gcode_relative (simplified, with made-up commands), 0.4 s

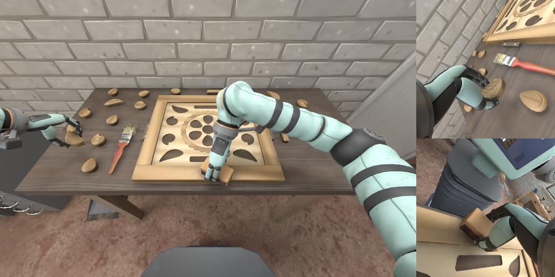R 378 -26 51, 0 0 -100, -88 48 0, 40, tips 11 15 104, 17 68 107, 3 68 105. L 467 418 86, 0 -1 -100, -95 32 0, 30, tips 13 -16 104, 18 -57 105, 4 -60 105. Base. Head 0 40. Camera 183 3 451, 61 0 -79, 0 -100 0

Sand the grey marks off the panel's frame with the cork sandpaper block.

T1 G91 G1 X0.5 Y39.6 Z-0.1 A0.0 B0.0 C0.0 S25.3
T1 M100 (middle) 0.0 -1.1 -0.7
T2 G91 G1 X0.0 Y-0.9 Z0.3 A0.0 B0.0 C0.0 S15.7
